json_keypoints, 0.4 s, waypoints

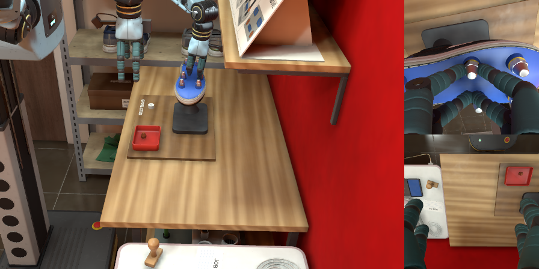R 359 -200 418, 0 0 -100, 0 100 0, 112, tips 19 -66 131, 19 66 131, -19 66 131, -19 -66 131. L 533 129 234, -10 2 -99, -19 -98 0, 11, tips 19 13 130, 19 -14 131, -19 -5 128, -19 6 128. Base. Camera 496 -1264 940, 4 82 -57, 100 -2 5
{"right": {"points": [359.3, -200.3, 538.4, 359.1, -265.9, 418.2, 359.1, -134.2, 418.5], "thumb": [18.6, -65.8, 131.2], "index": [18.6, 65.7, 131.2], "middle": [-18.6, 65.7, 131.2], "ring": [-18.6, -65.7, 131.2]}, "left": {"points": [545.3, 125.8, 353.5, 530.5, 113.5, 234.0, 536.3, 143.7, 234.2], "thumb": [19.5, 13.4, 130.3], "index": [18.6, -13.5, 131.1], "middle": [-18.6, -4.6, 127.7], "ring": [-18.6, 5.9, 127.6]}, "base": [0.0, 0.0, 0.000]}

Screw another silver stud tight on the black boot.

{"right": {"points": [359.2, -200.3, 538.3, 359.2, -265.9, 418.2, 359.2, -134.2, 418.5]}, "left": {"points": [545.5, 126.3, 353.9, 531.0, 120.8, 234.5, 536.6, 139.9, 234.5], "thumb": [18.6, -5.2, 121.5], "index": [18.6, 14.7, 115.3], "middle": [-18.6, 13.7, 116.5], "ring": [-18.6, -12.3, 116.4]}, "base": [-0.1, -0.1, 0.000]}
